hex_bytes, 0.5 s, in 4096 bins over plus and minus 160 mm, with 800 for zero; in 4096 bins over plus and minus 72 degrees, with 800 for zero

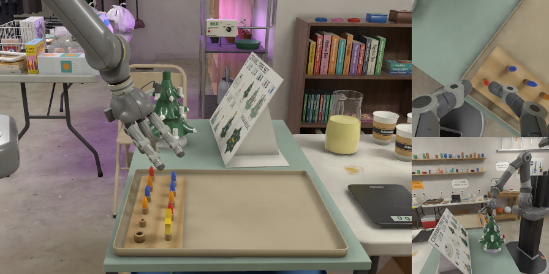R -146 458 1109, 29 94 16, 58 -5 -81, 25, tips 0 -26 176, 30 124 157, 0 23 178, -30 124 157. Base. Camera 555, 1 36 93, 100 -2 0

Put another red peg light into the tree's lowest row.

7D18B386981D7FF7CED3F800800800800800800800800800800800800800800800
